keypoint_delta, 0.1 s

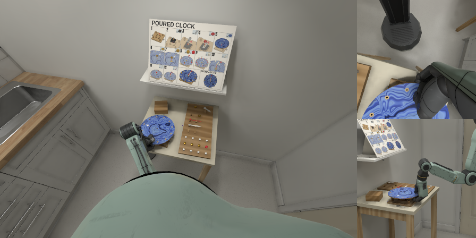R -155 778 420, 41 62 67, -35 78 -51, 0, tips 28 54 97, 28 49 139, 7 52 137, -14 54 136. Base. Head -17 53. Camera 822, 0 80 61, 100 0 0

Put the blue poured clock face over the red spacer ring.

R499506499500500500500500500t501500501i498497498m500498498r500499499 B500500500 E500500
